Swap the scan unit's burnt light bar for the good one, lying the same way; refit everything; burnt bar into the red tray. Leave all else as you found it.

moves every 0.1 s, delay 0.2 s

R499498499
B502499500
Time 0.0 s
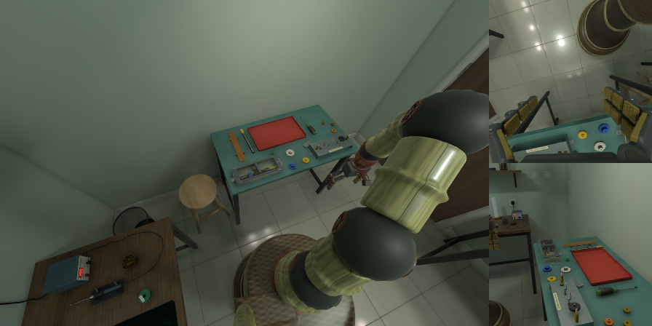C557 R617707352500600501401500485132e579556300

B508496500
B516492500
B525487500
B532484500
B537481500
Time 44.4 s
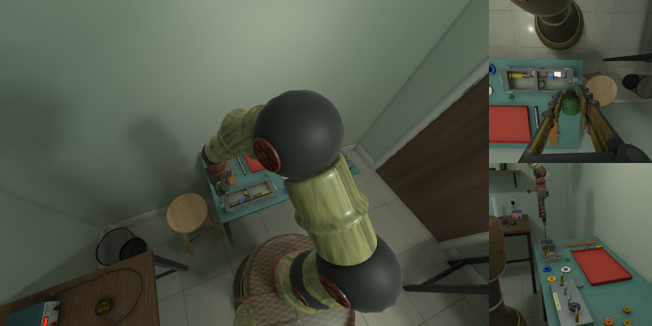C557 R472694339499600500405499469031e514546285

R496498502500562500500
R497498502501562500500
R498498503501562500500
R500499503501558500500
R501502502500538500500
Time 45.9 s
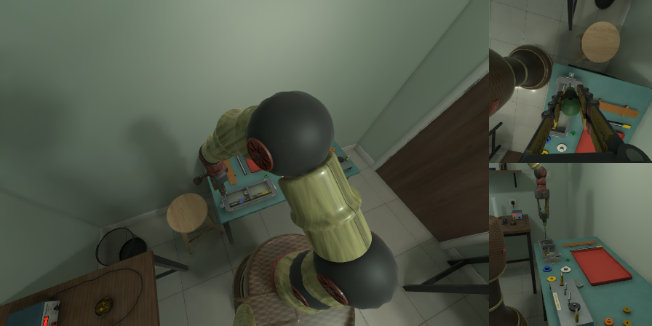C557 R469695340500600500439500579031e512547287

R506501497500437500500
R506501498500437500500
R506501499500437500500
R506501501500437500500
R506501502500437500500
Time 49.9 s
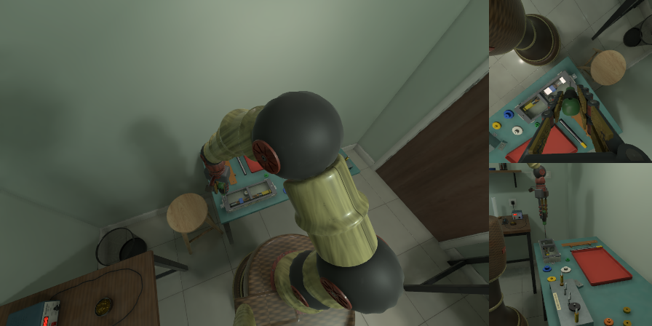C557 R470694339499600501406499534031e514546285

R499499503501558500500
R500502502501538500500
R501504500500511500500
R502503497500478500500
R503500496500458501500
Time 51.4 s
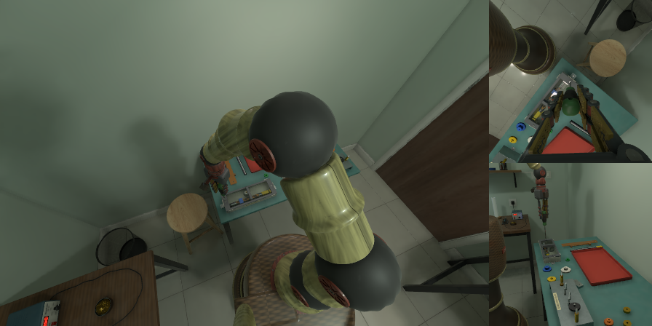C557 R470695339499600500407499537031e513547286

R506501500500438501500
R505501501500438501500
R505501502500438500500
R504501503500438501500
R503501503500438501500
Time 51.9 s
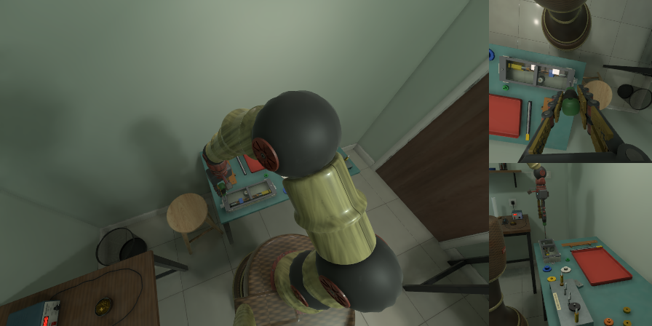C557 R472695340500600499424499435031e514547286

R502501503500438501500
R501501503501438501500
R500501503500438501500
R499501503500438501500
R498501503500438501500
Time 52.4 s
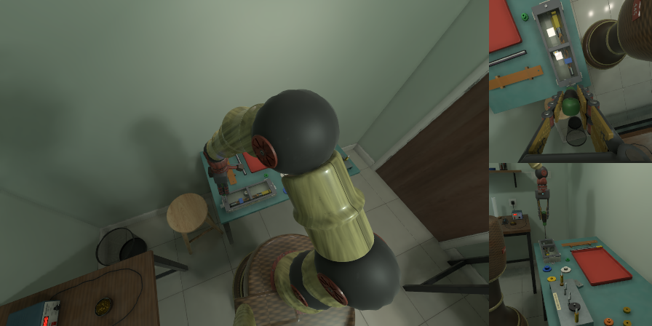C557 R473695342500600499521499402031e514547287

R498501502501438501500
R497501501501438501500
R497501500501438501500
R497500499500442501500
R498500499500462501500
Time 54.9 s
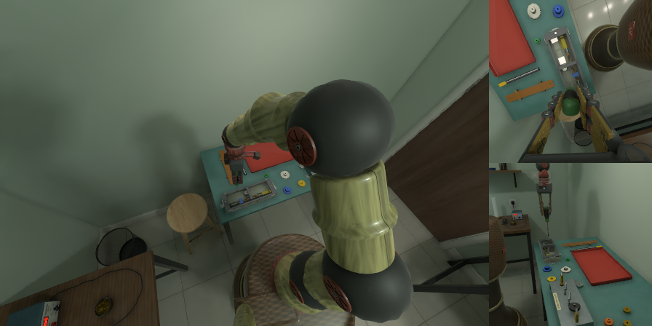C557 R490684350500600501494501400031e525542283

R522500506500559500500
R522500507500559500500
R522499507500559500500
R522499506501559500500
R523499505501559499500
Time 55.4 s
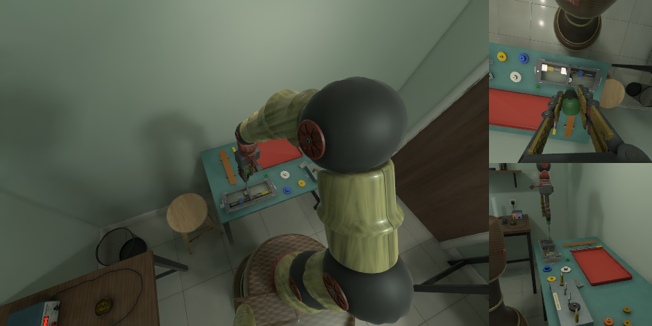C557 R501685354500600500411500455031e528542285

R523500505501559499500
R522499506501558500500
R522499507501558500500
R522499507501559500500
R522500506501559500500
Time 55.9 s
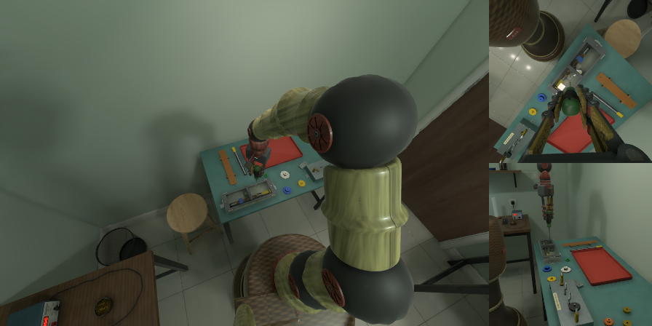C557 R512685357500600500416500555031e532542286

R522500506501559500500
R523499506501559500500
R522499506501559500500
R522499506501558500500
R522499506501558499500
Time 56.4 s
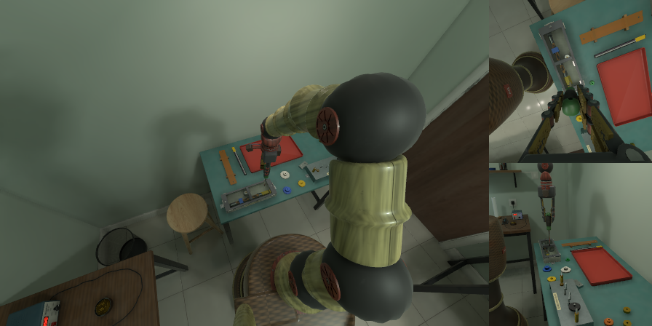C557 R523686361500600501506499600031e535543288

R522500506501557499500
R518509505500548500500e504504517
R514516504500536500500
R507514502500520500500
R503505499
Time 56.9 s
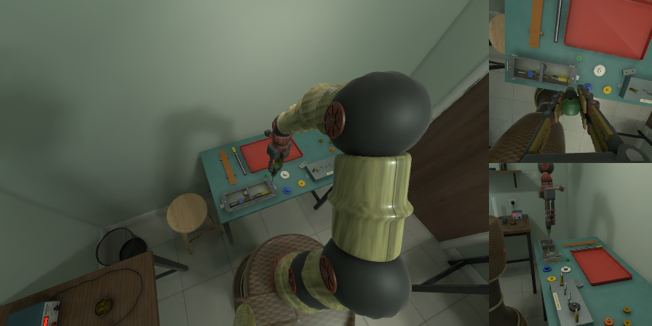C557 R533688364500600501587500550031e539544292

hold
hold
hold
R501499500500500500500
R500501503
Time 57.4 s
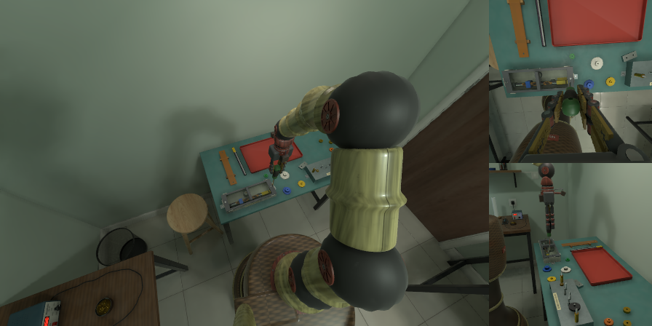C557 R535692365500600501594500534031e539546294

R500504508
R500507508
R501506505
R501506500
R501506499
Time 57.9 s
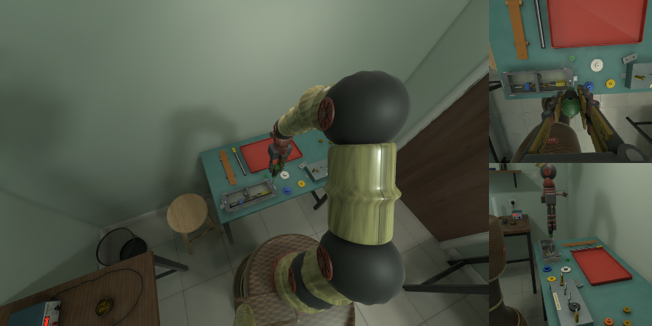C557 R535694368500600500594500534031e539547298

R500505498
R500502499500500499500
hold
hold
hold
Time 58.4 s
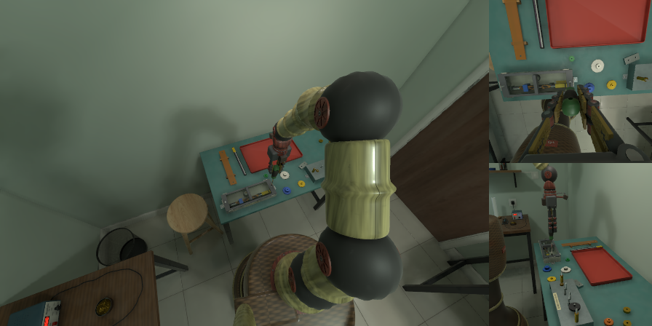C557 R535697368501600500594499534031e539549300

R500501498500476500500
R498501497500451500500
R498501496500439500500
R498501495500438500500
R499501494500438501500
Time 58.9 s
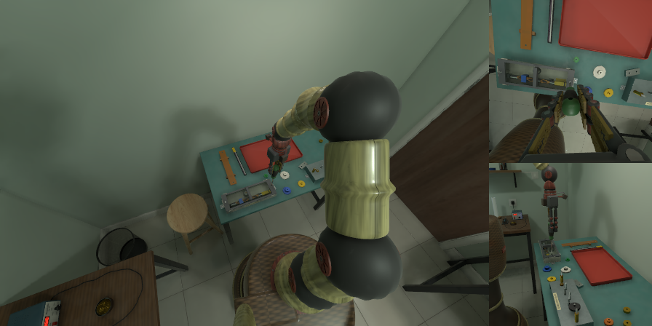C557 R534697368501600500579499562031e538549300

R500501494500437500500
R501501494500437500500
R502501494500438500500
R503501495500438500500
R504501495500438500500
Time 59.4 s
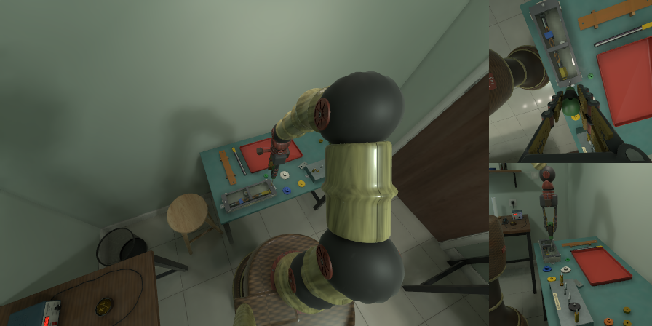C557 R533697366500600501481499598031e538548298

R505501496500437500500
R506501497500437500500
R506501498500438500500
R506501499500438500500
R505501500500438500500
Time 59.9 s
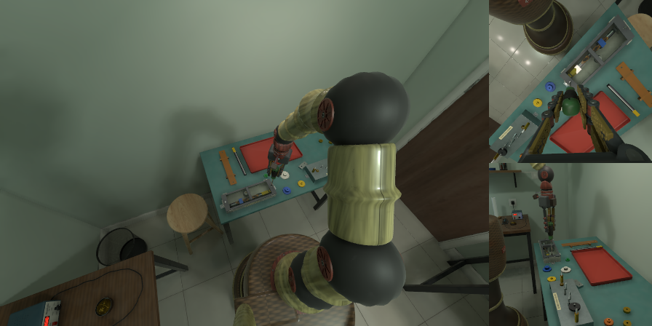C557 R535697364499600500404499528031e539548297

R505501500500437500500
R504501501501437500500
R504501502501438500500
R503501503500438500500
R502501504500438500500
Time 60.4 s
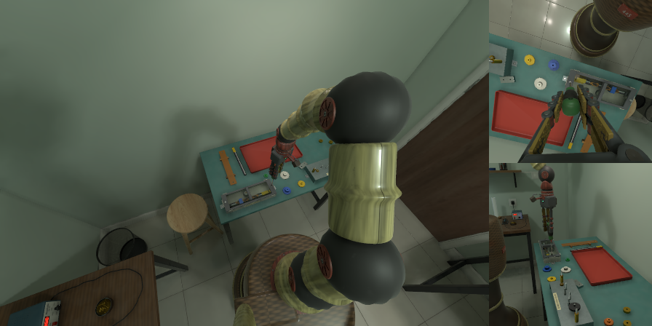C557 R537697364499600499431499427031e540548298

R501501504500438500500
R500501503501438500500
R499501503501437500500
R498501502501437500500
R498501502500438500500
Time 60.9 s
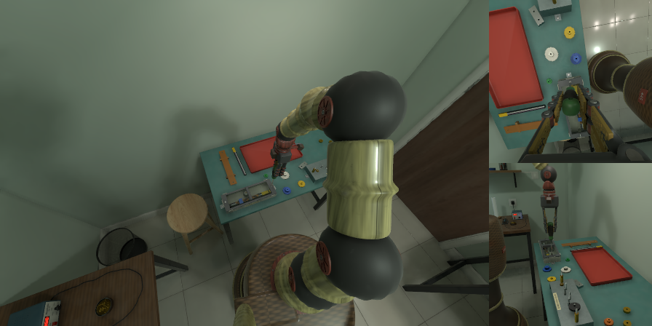C557 R538697366500600498533498405031e540549300

R497501501500442500500
R498498500500462500500
R500495499501488500500
R503494498501521500500
R505495497501546500500
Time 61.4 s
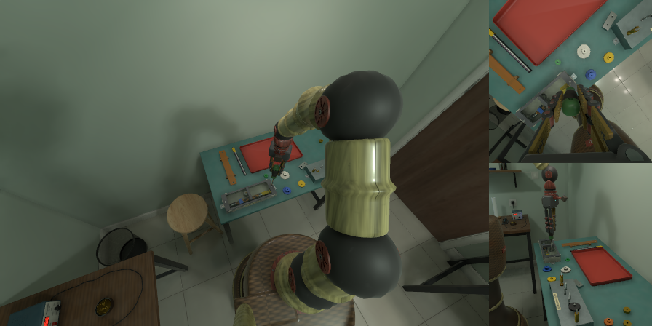C557 R536697368501600499596499474031e539549300

R504498496500559500500
R503499495500562500500
R503499495500562499500
R502498494500562499500
R501498494500561500500
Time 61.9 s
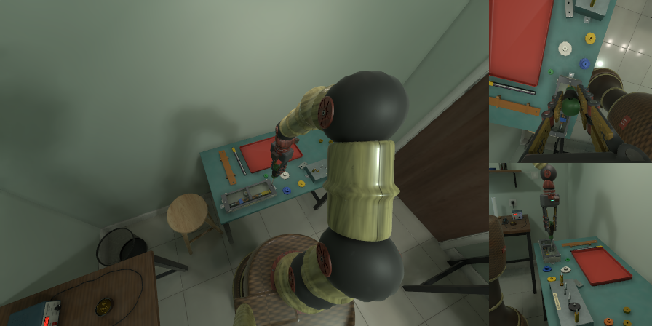C557 R537696367500600499554499416031e540548298

R500498494501562500500
R499498495500562500500
R497498496500562500500
R496498497500562500500
R496498497500562499500
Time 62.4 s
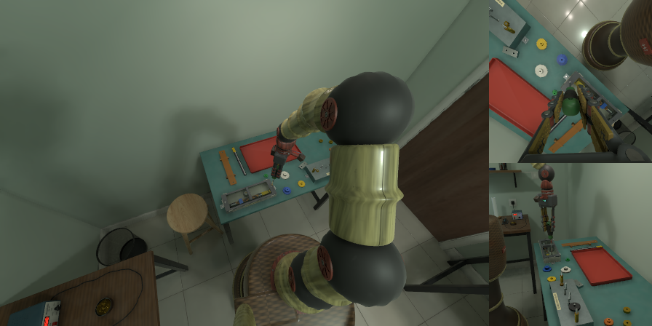C557 R537696364500600499449499414031e540547297

R496498498500562499500
R496499499501562500500
R496499500501562500500
R497498500500562500500
R497498502500562500500
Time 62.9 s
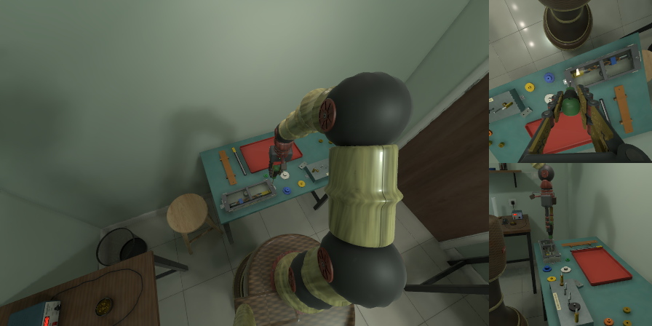C557 R535696363499600500400500506031e539547296

R498498503501562500500
R499498503501562500500
R499498503501562500500
R500498504500562500500
R501499504500558499500
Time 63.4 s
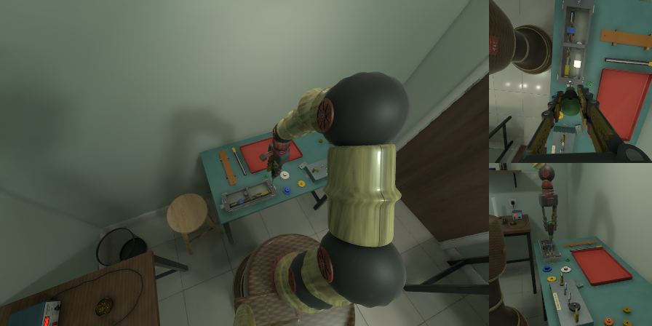C557 R534696365499600501460499592031e539547296

R502502502500538499500
R501505500501511500500
R500503497501478500500
R500501495500457500500
R501501496500465500500
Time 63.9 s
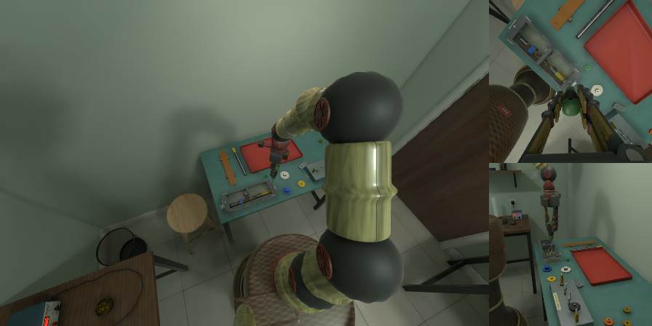C557 R533697366500600500535500594031e538548298

R501501498500484500500
hold
hold
R501501497500475500500
R502501495500451501500
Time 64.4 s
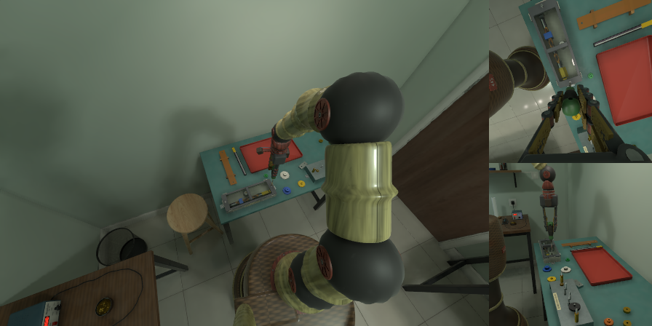C557 R533697366500600501493499600031e538548298

R503501494500438501500
R503501494500437501500
R504501495500437500500
R505501496500437500500
R506501497500437501500
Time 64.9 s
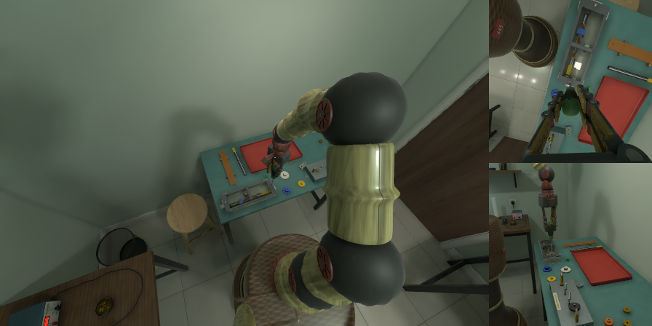C557 R534697364499600500426499568031e538548297

R506501498500437501500
R506501499500437500500
R505501500500437500500
R505501501500437500500
R504501502500436500500
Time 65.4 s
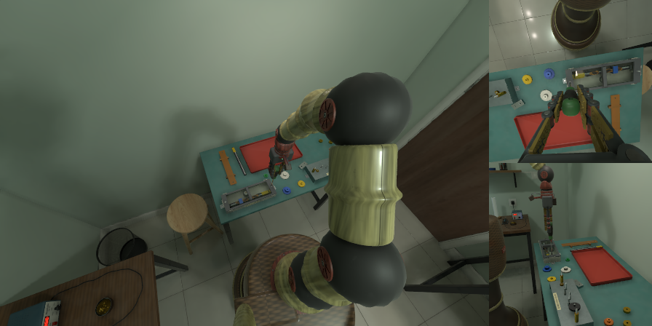C557 R536697364499600500406499465031e540548297

R503501503500436500500
R502501504500437500500
R501501504500437500500
R501501503501437500500
R500501503501437501500
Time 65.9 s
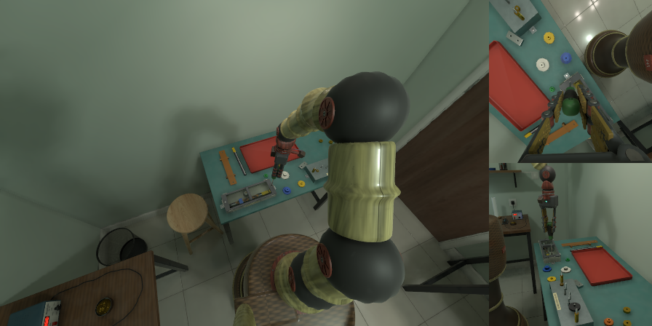C557 R538697365500600498489498401031e540548299

R499501503501437500500
R497501502501437500500
R497500502501441500500
R498498500501461500500
R500495500501487500500
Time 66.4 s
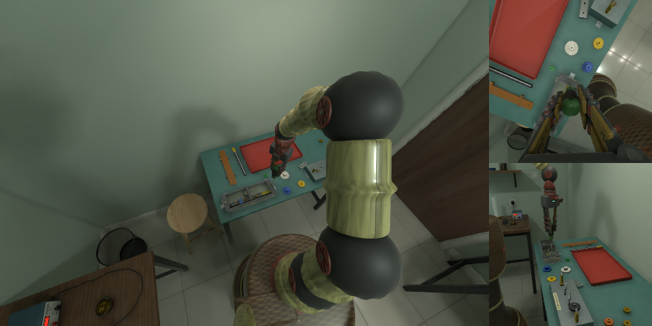C557 R537697368501600499583499445031e539549300

R502494498501520500500
R504495497501546500500
R505498495500559500500
R504498495500562500500
R503498495500562499500
